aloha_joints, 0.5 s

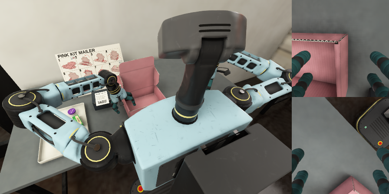R joints 98 98 -75 140 -73 105 89, 289 -329 200, 0 -1 -100, -71 71 0, 102, tips 19 -59 131, 19 59 131, -19 58 131, -19 -59 131. L joints 104 46 -108 116 -78 64 155, 414 87 100, 0 -27 -96, 3 96 -27, 83, tips 19 49 131, 19 -50 131, -19 -51 131, -19 50 131. Torso joints 639. Base. Camera -126 189 701, 65 -28 -70, -39 -92 0
[1.816, 0.805, -1.888, 2.032, -1.365, 1.115, 2.699, 0.75, 0.019, 0.049, 0.131, 0.019, -0.050, 0.131, -0.019, -0.051, 0.131, -0.019, 0.050, 0.131, 1.702, 1.704, -1.303, 2.442, -1.277, 1.841, 1.557, 0.91, 0.019, -0.059, 0.131, 0.019, 0.059, 0.131, -0.019, 0.058, 0.131, -0.019, -0.059, 0.131, 0.639, 0.000, 0.000, 0.000]

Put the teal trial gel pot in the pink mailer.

[1.864, 1.140, -1.863, 2.121, -1.335, 1.389, 1.862, 0.41, 0.019, 0.031, 0.131, 0.019, -0.033, 0.131, -0.019, -0.031, 0.131, -0.019, 0.032, 0.131, 1.701, 1.703, -1.304, 2.441, -1.278, 1.841, 1.557, 0.91, 0.019, -0.059, 0.131, 0.019, 0.058, 0.131, -0.019, 0.058, 0.131, -0.019, -0.059, 0.131, 0.639, 0.000, 0.000, 0.000]
